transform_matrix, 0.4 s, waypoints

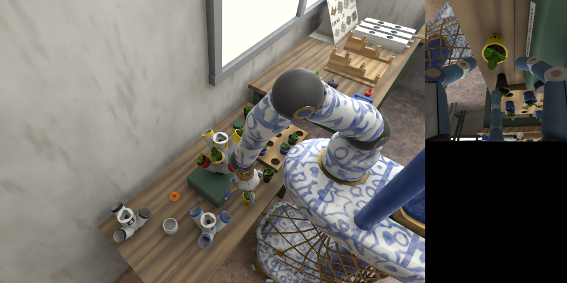R 291 179 125, -4 -24 -97, 77 -62 12, 66, tips 0 -41 147, 35 20 147, -36 21 146. Base. Camera 72 613 980, 44 -47 -77, -75 -66 -3
matrix: 0.633 0.773 -0.042 0.291 0.744 -0.623 -0.242 0.179 -0.213 0.122 -0.969 0.125; gripper: 0.066; thumb: 0.000 -0.041 0.147; index: 0.035 0.020 0.147; middle: -0.036 0.021 0.146
base: 0.000 0.000 0.000

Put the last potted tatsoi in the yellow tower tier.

matrix: 0.645 0.763 -0.045 0.290 0.734 -0.635 -0.242 0.179 -0.213 0.123 -0.969 0.108; thumb: 0.000 -0.039 0.147; index: 0.034 0.020 0.147; middle: -0.035 0.020 0.146
